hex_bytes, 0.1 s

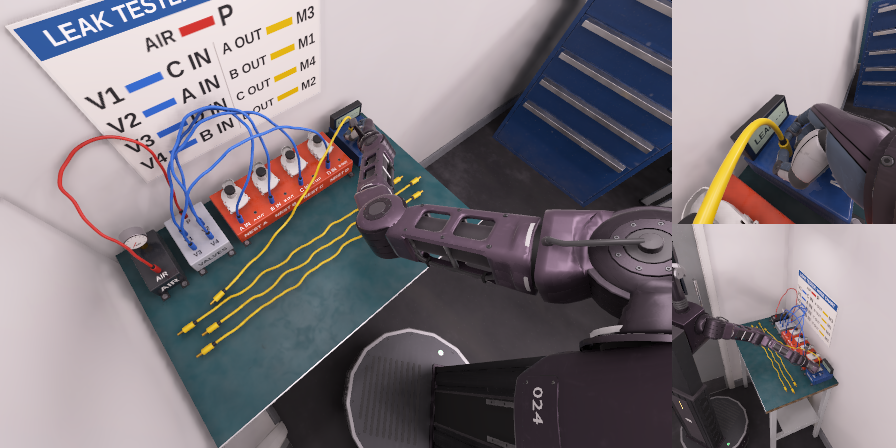R 60 665 634, -64 62 45, 61 6 79, 1, tips 13 29 88, 15 49 92, 6 36 54, -8 34 49, -17 31 47. Base. Camera 1525, 3 89 45, 100 -4 0

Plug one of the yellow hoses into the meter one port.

800800800800800800EB67FE7EE8007FD80C800800800800800800800800800800800800800
